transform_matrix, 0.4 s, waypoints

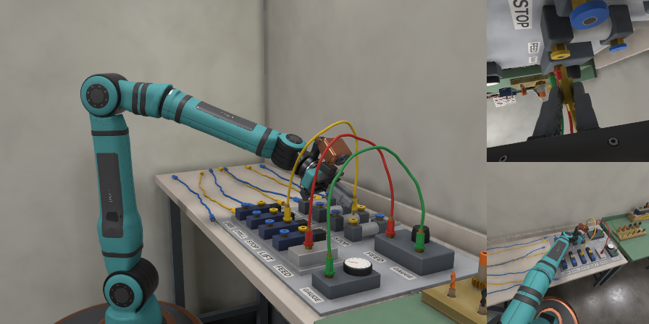R 691 -229 109, 64 -63 -45, 70 72 -1, 15. Camera 443 -1340 453, -2 98 -21, 100 1 -2
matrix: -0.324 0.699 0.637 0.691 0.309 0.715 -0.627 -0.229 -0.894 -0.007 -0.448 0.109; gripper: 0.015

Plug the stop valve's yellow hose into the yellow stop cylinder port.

matrix: -0.324 0.699 0.638 0.692 0.309 0.715 -0.627 -0.230 -0.894 -0.006 -0.448 0.095; gripper: 0.000
